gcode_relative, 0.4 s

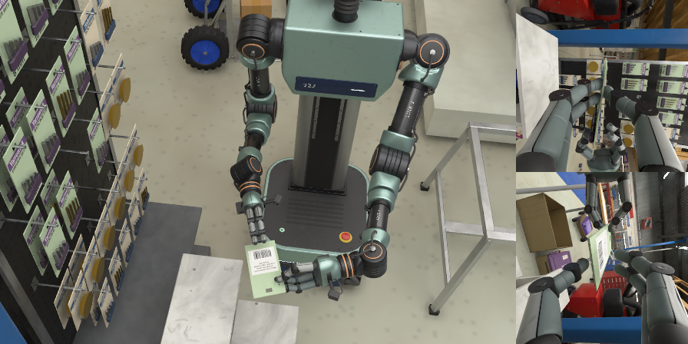R 557 -160 448, 95 29 -9, 13 -11 99, 35, tips 0 -27 145, 12 25 147, -12 25 147. L 668 -93 458, 30 -94 -15, 0 -16 99, 0, tips 0 7 144, 12 -5 146, -12 -7 146. Camera 1422 -76 1741, -65 -7 -76, -13 99 2

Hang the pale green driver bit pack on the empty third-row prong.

T1 G91 G1 X-18.1 Y-6.0 Z1.9
T2 M100 (index) 0.0 -1.5 0.5
